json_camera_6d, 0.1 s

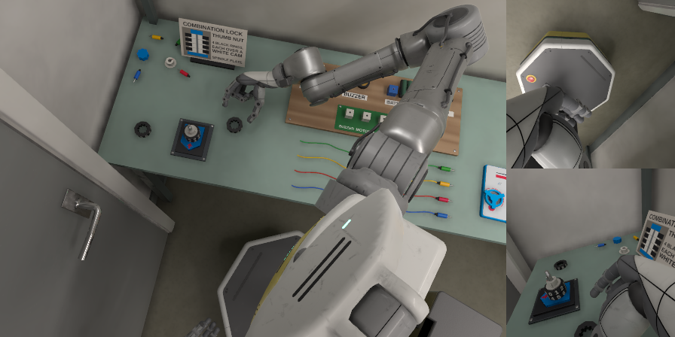R -43 -163 1136, -42 77 48, -80 -56 20, 45, tips 12 9 134, 16 92 136, 7 47 80, -11 43 71. L -134 428 1115, 63 -75 21, -12 -36 -92, 104, tips 9 10 133, 25 -112 135, 6 -113 135, -11 -113 131. Base. Camera 1920, 1 -28 -96
{"right": {"position": [-0.043, -0.163, 1.136], "rotation": [-0.425, 0.305, -0.852, -0.802, -0.564, 0.198], "gripper": 0.045, "thumb": [0.012, 0.009, 0.134], "index": [0.016, 0.092, 0.136], "middle": [0.007, 0.047, 0.080], "ring": [-0.011, 0.043, 0.071]}, "left": {"position": [-0.134, 0.428, 1.115], "rotation": [-0.770, -0.552, 0.321, -0.124, -0.364, -0.923], "gripper": 0.104, "thumb": [0.009, 0.010, 0.133], "index": [0.025, -0.112, 0.135], "middle": [0.006, -0.113, 0.135], "ring": [-0.011, -0.113, 0.131]}, "base": [0.000, 0.000, 0.000]}

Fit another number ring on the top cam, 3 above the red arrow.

{"right": {"position": [-0.027, -0.165, 1.144], "rotation": [-0.505, 0.224, -0.834, -0.686, -0.690, 0.231], "gripper": 0.045, "thumb": [0.011, 0.008, 0.134], "index": [0.016, 0.093, 0.136], "middle": [0.007, 0.047, 0.079], "ring": [-0.011, 0.043, 0.071]}, "left": {"position": [-0.134, 0.428, 1.115], "rotation": [-0.770, -0.552, 0.321, -0.124, -0.364, -0.923], "gripper": 0.104, "thumb": [0.009, 0.010, 0.133], "index": [0.025, -0.112, 0.135], "middle": [0.007, -0.113, 0.135], "ring": [-0.011, -0.113, 0.131]}, "base": [0.000, 0.000, 0.000]}
